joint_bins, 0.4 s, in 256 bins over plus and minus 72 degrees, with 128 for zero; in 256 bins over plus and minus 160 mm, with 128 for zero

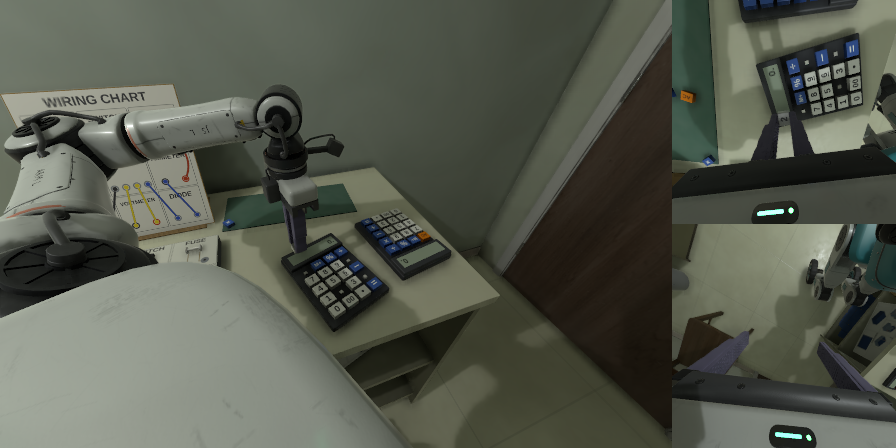R joints 12 128 16 99 -46 108 -162, 300 -410 325, 0 0 -100, 0 100 0, 128. L joints 65 92 -55 127 -83 98 24, 310 395 75, 0 1 -100, -20 -98 -1, 20. Torso joints 257. Base. Head 49 40. Camera 126 64 436, 51 57 -64, 75 -66 0

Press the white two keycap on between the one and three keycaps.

128 128 128 128 128 128 128 255 129 99 130 138 123 138 172 0 128 128 128 128 128 128
